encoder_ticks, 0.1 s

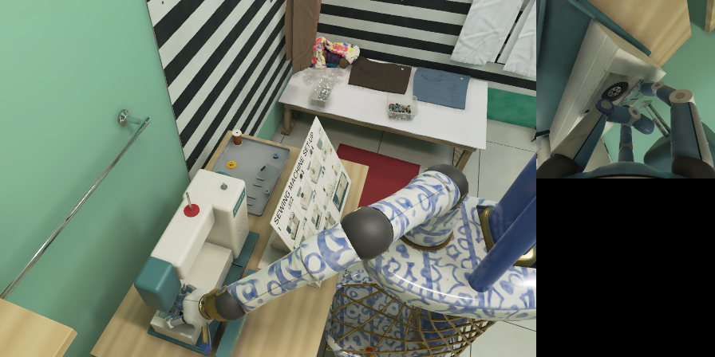R joints -51 63 -27 77 -22 21 69, 671 282 78, 61 -15 -78, 78 -8 63, 44, tips 0 28 102, 22 20 146, -27 17 147. Torso joints 583. Base. Camera 391 650 1102, 9 -63 -77, -99 -13 -1
1464,2764,1738,2922,1801,2291,2838,44,0,28,102,22,20,146,-27,17,147,583,0,0,2048

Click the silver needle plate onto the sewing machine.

1464,2766,1731,2920,1807,2283,2852,43,0,29,102,22,19,145,-27,16,147,583,0,0,2048
